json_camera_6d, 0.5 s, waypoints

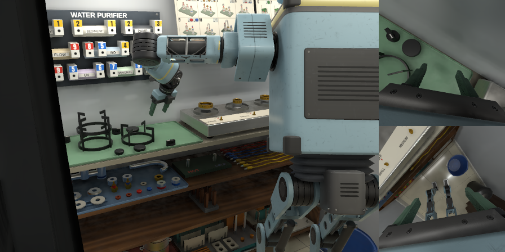R 546 -200 1313, -1 94 33, 100 2 -2, 110. L -146 -70 1475, -34 73 59, 70 -23 68, 71. Base. Camera 1287, 1 -95 -33
{"right": {"position": [0.546, -0.200, 1.313], "rotation": [0.024, -0.330, 0.944, 1.000, 0.016, -0.020], "gripper": 0.110}, "left": {"position": [-0.146, -0.070, 1.475], "rotation": [-0.635, -0.640, 0.433, 0.695, -0.229, 0.681], "gripper": 0.071}, "base": [0.000, 0.000, 0.000]}

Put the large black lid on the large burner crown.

{"right": {"position": [0.547, -0.199, 1.313], "rotation": [0.024, -0.330, 0.944, 1.000, 0.016, -0.020], "gripper": 0.110}, "left": {"position": [-0.249, -0.043, 1.444], "rotation": [-0.677, -0.646, 0.352, 0.624, -0.251, 0.740], "gripper": 0.071}, "base": [0.000, 0.000, 0.000]}
